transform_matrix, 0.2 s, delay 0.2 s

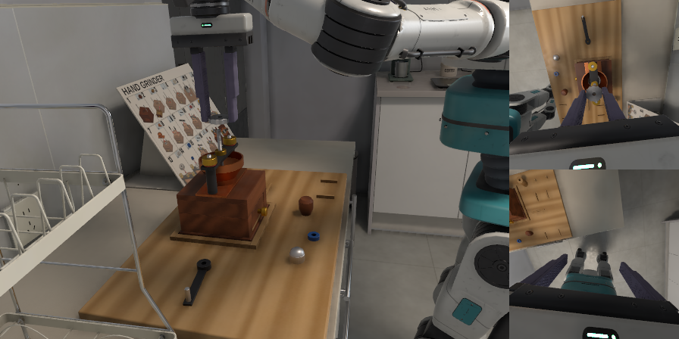R 305 7 347, 0 0 -100, 0 -100 0, 128. L 428 476 240, 0 0 -100, 92 39 0, 39. Base. Camera -36 998 415, 56 -74 -38, -81 -58 -5
right matrix: 1.000 0.000 0.000 0.305 0.000 -1.000 0.000 0.007 0.000 0.000 -1.000 0.347; gripper: 0.128
left matrix: -0.394 0.919 0.001 0.428 0.919 0.394 -0.001 0.476 -0.002 0.001 -1.000 0.240; gripper: 0.039
base: 0.000 0.000 0.000

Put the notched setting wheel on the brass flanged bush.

left matrix: -0.395 0.919 0.002 0.428 0.919 0.395 0.001 0.482 0.000 0.003 -1.000 0.231; gripper: 0.029
